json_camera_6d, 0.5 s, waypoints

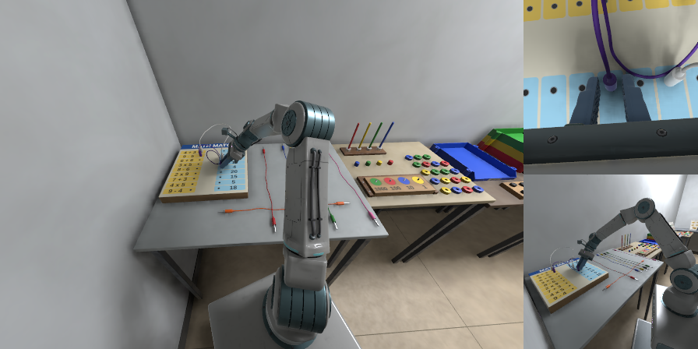R -183 -51 821, -67 57 48, -7 -68 73, 23. Base. Head -23 43. Camera 587, 0 -73 -68
{"arm": {"position": [-0.183, -0.051, 0.821], "rotation": [-0.741, -0.452, -0.497, -0.069, -0.684, 0.726], "gripper": 0.023}, "base": [0.000, 0.000, 0.000], "head": [-0.406, 0.749]}

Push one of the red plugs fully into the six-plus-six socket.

{"arm": {"position": [-0.166, -0.066, 0.809], "rotation": [-0.743, -0.451, -0.495, -0.069, -0.683, 0.727], "gripper": 0.023}, "base": [0.000, 0.000, 0.001], "head": [-0.406, 0.749]}
